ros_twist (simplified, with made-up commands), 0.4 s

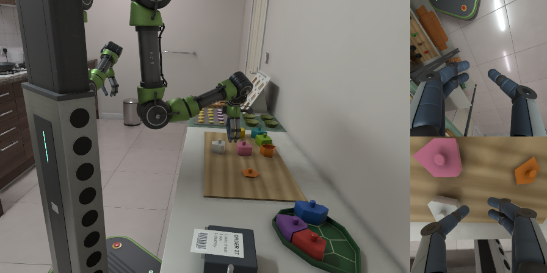R 409 -353 950, -8 -10 -99, -64 -76 12, 31, tips 0 -25 146, 12 23 147, -12 23 146. L 348 414 1012, 2 -10 -99, -18 98 -10, 31, tips 0 25 146, 12 -24 146, -12 -24 146. Base. Camera -536 -914 1353, 75 56 -35, 61 -79 6

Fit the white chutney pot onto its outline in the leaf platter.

right_twist: {linear: {x: 0.054, y: 0.138, z: 0.000}, angular: {x: 0.01, y: 0.00, z: 0.56}}
right_gripper: {position: 0.031}
right_thumb: {thumb_x: 0.000, thumb_y: 0.000, thumb_z: 0.000}
right_index: {index_x: 0.000, index_y: 0.000, index_z: 0.000}
right_middle: {middle_x: 0.000, middle_y: 0.000, middle_z: 0.000}
left_twist: {linear: {x: 0.000, y: 0.000, z: 0.000}, angular: {x: 0.00, y: 0.00, z: 0.00}}
left_gripper: {position: 0.031}
left_thumb: {thumb_x: 0.000, thumb_y: 0.000, thumb_z: 0.000}
left_index: {index_x: 0.000, index_y: 0.000, index_z: 0.000}
left_middle: {middle_x: 0.000, middle_y: 0.000, middle_z: 0.000}
cmd_vel: {linear: {x: 0.000, y: 0.000}, angular: {z: 0.000}}
